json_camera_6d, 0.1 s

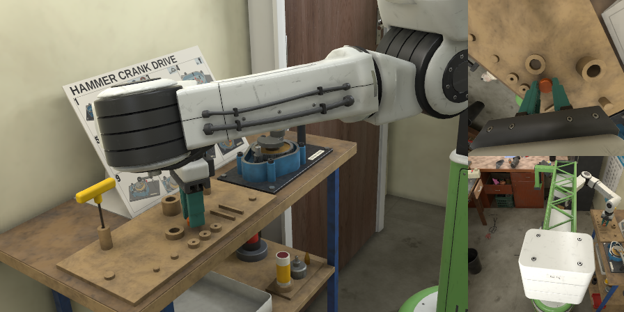R -77 114 995, 7 92 39, -39 -33 86, 27. Base. Camera 1376, -7 -92 -38
{"arm": {"position": [-0.077, 0.114, 0.995], "rotation": [-0.916, 0.212, -0.340, -0.395, -0.330, 0.857], "gripper": 0.027}, "base": [0.000, 0.000, 0.000]}

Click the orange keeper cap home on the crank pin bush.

{"arm": {"position": [-0.066, 0.085, 1.003], "rotation": [-0.916, 0.213, -0.340, -0.395, -0.330, 0.858], "gripper": 0.000}, "base": [0.000, 0.000, 0.000]}
